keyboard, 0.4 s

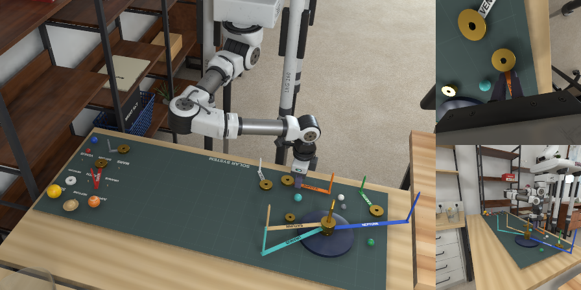R 264 1055 1006, 0 100 -1, 35 1 94, 11. Base. Camera 1086, 0 66 75, 100 0 0

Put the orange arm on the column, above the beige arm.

> d1 r73 s10 e5 x11
